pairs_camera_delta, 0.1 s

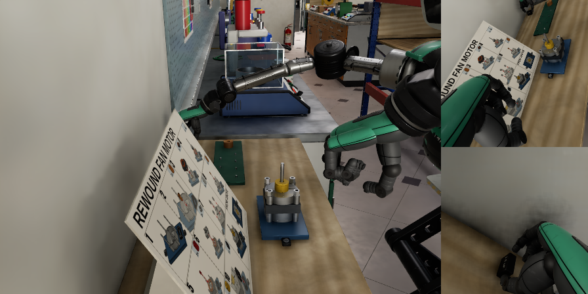R -123 -17 1255, -19 89 41, -98 -22 2, 26, tips 15 18 124, 15 75 125, 6 44 74, -10 40 66, -21 39 60. L 189 62 540, 2 92 40, 69 28 -67, 8, tips 18 -30 106, 18 -64 108, 6 -43 74, -10 -40 66, -21 -39 59. Base. Camera 1363, -3 -92 -39

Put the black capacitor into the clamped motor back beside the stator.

R: position x=+0 y=+5 z=+1 rotation rx=+0.0 ry=+0.0 rz=+0.1 grip=+1 thumb thumb_x=+0 thumb_y=-1 thumb_z=+0 index index_x=+0 index_y=+0 index_z=+0 middle middle_x=+0 middle_y=+0 middle_z=+0 ring ring_x=-1 ring_y=+0 ring_z=+0 little little_x=+0 little_y=+0 little_z=+1 | L: position x=+0 y=+0 z=+0 grip=+1 thumb thumb_x=+0 thumb_y=+0 thumb_z=+0 index index_x=+0 index_y=+0 index_z=+0 middle middle_x=+0 middle_y=+0 middle_z=+0 ring ring_x=+0 ring_y=+0 ring_z=+0 little little_x=+0 little_y=+0 little_z=-1
